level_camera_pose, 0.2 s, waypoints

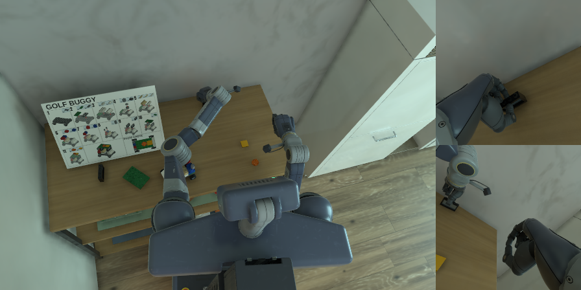R 338 1117 706, -3 87 50, -14 -50 86, 0, tips 17 40 106, 20 51 107, 7 44 67, -10 42 60, -22 40 55. L 60 1243 890, 0 100 0, 46 0 -89, 5, tips 17 -31 107, 18 -59 109, 7 -43 74, -10 -41 66, -21 -39 59. Base. Camera 1268, 8 88 47, 100 -9 0
R585779426497587550486450586000t500500500i500500500m500500500r500500500l500500500 L515811472500600500546500411005t500500500i500500500m500500500r500500500l500500500 B500500500

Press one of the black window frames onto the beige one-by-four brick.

R584779426497587550486450586000t501501500i500498499l501500500 L515808471500600500546500411000t501491496i502509495m500500495r500500495l501500497
